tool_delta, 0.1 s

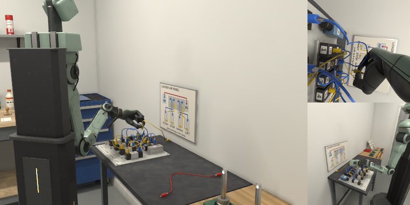R -68 510 1832, 79 51 -34, 47 -14 87, 0, tips 23 42 129, 24 67 131, 8 54 75, -13 52 67. Base. Camera 651, 0 19 98, 100 0 0

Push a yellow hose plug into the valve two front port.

R535503490502491490500t501515493i503485492m500500500r500500501 B500500500
